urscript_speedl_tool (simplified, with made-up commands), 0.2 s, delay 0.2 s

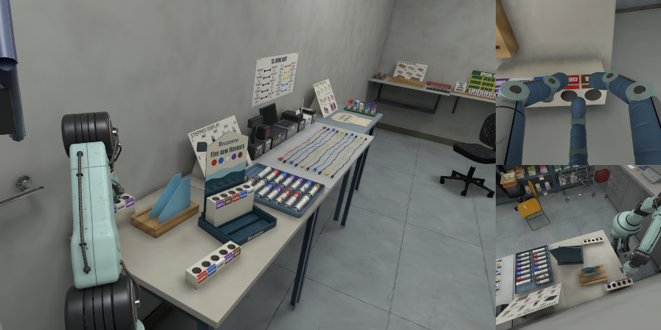R -439 709 1090, -12 99 8, -91 -8 -40, 26, tips 0 -21 147, 19 11 146, -18 10 147. Base. Camera 853, 4 41 91, 99 -11 0

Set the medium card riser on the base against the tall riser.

speedl(in_tool([-0.126, -0.069, 0.047, 0.00, 0.00, 0.00]), a=5)
rq_move(208)
set_thumb([0.000, 0.000, 0.000])
set_index([0.000, 0.000, 0.000])
set_middle([0.000, 0.000, 0.000])
set_base([0.000, 0.000, 0.00])
